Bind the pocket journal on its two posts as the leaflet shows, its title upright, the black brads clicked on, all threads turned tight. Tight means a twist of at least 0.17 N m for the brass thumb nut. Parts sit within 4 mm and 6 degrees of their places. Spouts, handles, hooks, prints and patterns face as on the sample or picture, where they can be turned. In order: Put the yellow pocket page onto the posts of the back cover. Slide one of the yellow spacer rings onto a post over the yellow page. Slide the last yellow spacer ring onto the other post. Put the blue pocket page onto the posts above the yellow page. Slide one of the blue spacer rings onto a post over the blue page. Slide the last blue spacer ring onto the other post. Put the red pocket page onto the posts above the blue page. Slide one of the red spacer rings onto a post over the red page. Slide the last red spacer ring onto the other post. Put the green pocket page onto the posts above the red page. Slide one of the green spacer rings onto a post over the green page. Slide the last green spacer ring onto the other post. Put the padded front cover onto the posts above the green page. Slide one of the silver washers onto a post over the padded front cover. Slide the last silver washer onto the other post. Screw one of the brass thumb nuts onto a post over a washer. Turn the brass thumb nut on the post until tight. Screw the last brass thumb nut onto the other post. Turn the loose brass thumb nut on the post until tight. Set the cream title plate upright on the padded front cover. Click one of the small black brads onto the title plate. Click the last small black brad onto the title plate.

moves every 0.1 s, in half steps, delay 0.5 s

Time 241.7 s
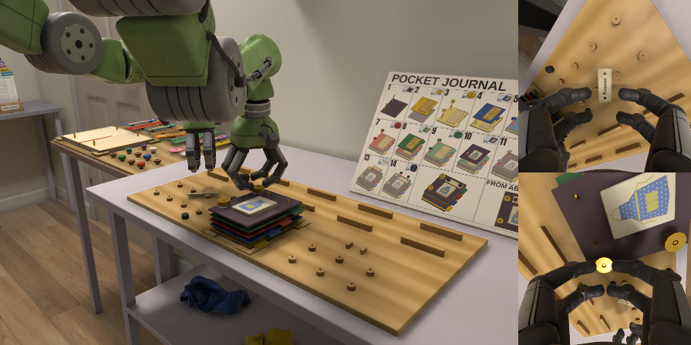C519 R499580454497600507406500465018t518482630i518517631m482510628r482492628e485516374 L470580479504598480497520598034t519525631i518475631m482476631r482524630e423508429

R513500486500616500500
R509500484502616499500
R507500480502616499500
R503502480500616500500
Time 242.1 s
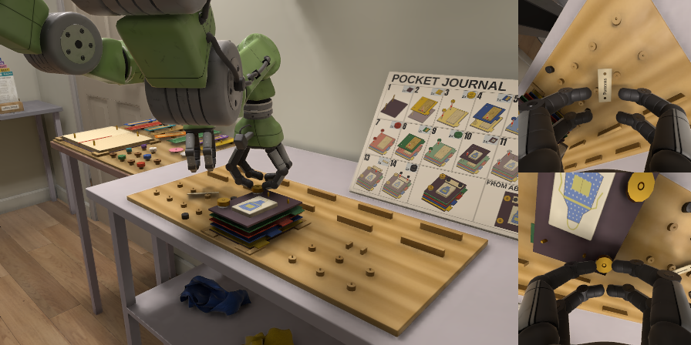C519 R503580453504600507412500547018t518483630i518517631m482510628r482492628e485517373 L470580479504598480497520598034t519525631i518475631m482476631r482524630e423508429

R499502480500616500500
R496502480500616500500
R492502481500608500500
R495502487498568501500
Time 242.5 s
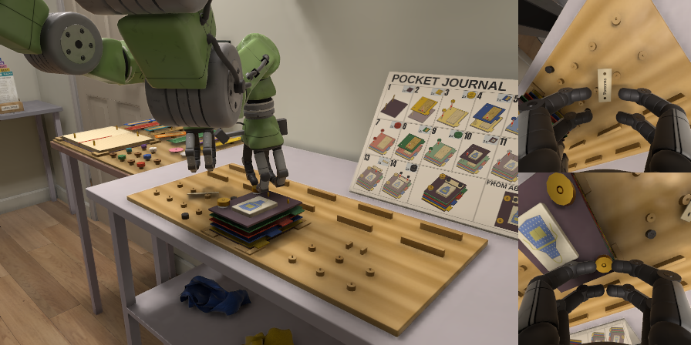C519 R505580451508600502476500597018t518482630i518517631m482510628r482492628e485518374 L470580479504598480497520598034t519525631i518475631m482476631r482524630e423508429

R498502492498526501500
R500502496
hold
R500502496499498498500t500503499i500495498
